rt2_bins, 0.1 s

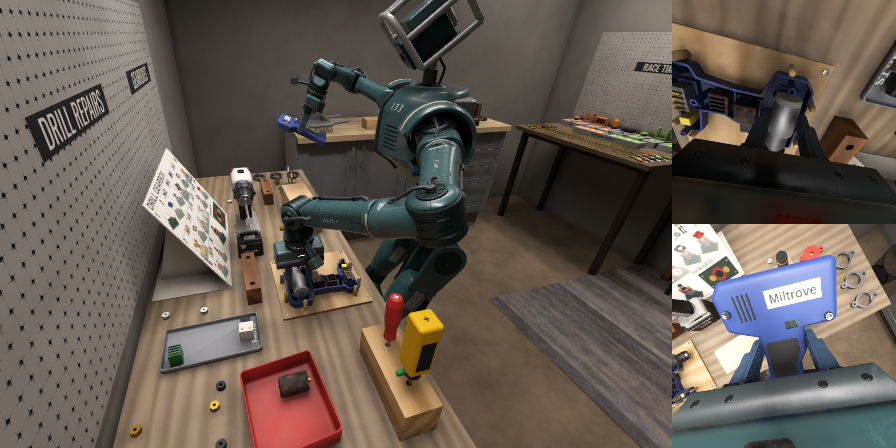R 405 -223 300, 41 0 -91, 0 -100 0, 57. L 372 338 55, 4 -11 -99, 95 30 0, 35. Base. Camera 300 984 592, -2 -87 -50, -100 1 3

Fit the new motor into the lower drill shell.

0 128 128 128 128 128 128 146 128 128 126 128 128 128 255 128 128 128
